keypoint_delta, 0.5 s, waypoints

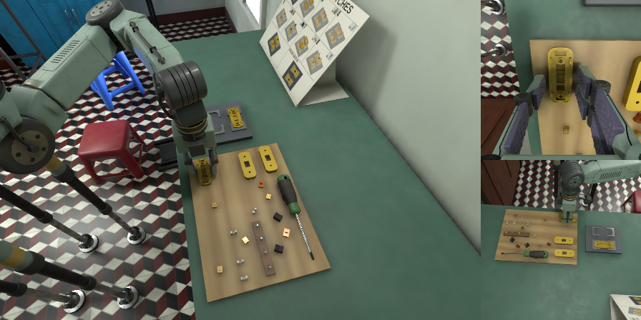R -107 509 353, 0 100 0, 97 0 23, 40. Camera 552, -2 81 59, 100 2 0

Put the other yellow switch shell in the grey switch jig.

R499509500
